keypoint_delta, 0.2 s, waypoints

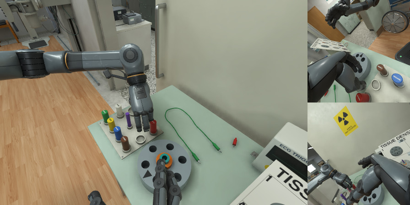R -43 274 101, -29 29 91, 94 -11 33, 96, tips 17 -13 122, 29 106 123, 6 107 125, -18 107 121. L -55 420 362, 0 100 2, -31 -2 95, 39, tips 17 -19 124, 26 -74 125, 6 -74 125, -13 -40 66. Base. Camera 554, -1 67 74, 100 2 0

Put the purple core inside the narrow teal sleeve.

R500500500 L470500540498501499500500500t500500500i500500500m500499500r500500500 B500500500
